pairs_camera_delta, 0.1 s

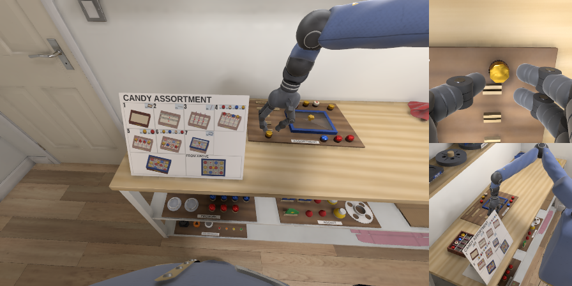R 246 -73 711, -7 66 75, -99 -14 3, 33, tips 0 -28 177, 15 27 178, -15 27 178. Base. Camera 554, 0 -67 -74

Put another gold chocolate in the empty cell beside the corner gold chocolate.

position x=+2 y=+3 z=+4 rotation rx=+0.0 ry=+0.5 rz=+0.2 grip=+1 thumb thumb_x=+0 thumb_y=+0 thumb_z=+0 index index_x=+0 index_y=+0 index_z=+0 middle middle_x=+0 middle_y=+0 middle_z=+0 | base forward=+0 left=+0 turn_left=+0.0
